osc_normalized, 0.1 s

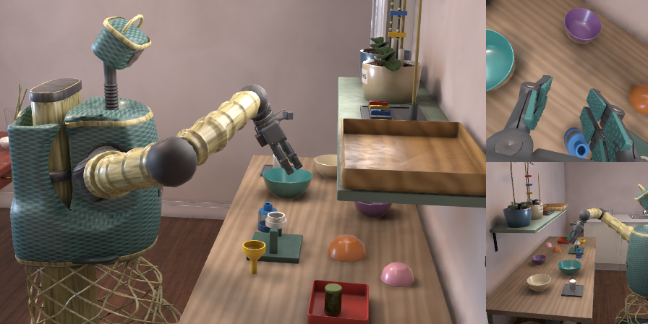R 626 -129 180, 49 14 -86, 27 -96 0, 54. Camera 661 -2054 758, -9 95 -29, 100 9 0

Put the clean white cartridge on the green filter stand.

[-0.009, 0.092, -0.012, -0.001, 0.014, 0.042, -0.06]
